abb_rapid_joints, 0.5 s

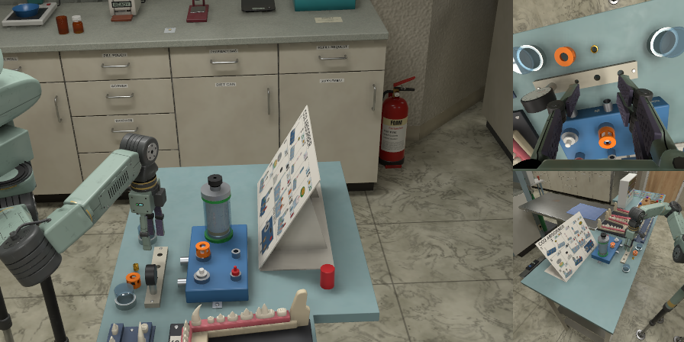R joints 40 103 -67 130 -65 98 -104, 518 156 107, 1 0 -100, -32 95 0, 53. Torso joints 611. Base. Camera 1444 -910 1090, -43 75 -50, 87 49 -3
MoveAbsJ [40.4,103.3,-67.0,130.1,-65.1,98.2,-104.3], vmax, fine, tool0;
g_MoveTo 52.9;
Set_torso [611.4];
Set_base [0.0,0.0,0.0];

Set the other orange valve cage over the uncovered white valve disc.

MoveAbsJ [53.3,98.6,-68.6,138.9,-68.0,97.3,-141.9], vmax, fine, tool0;
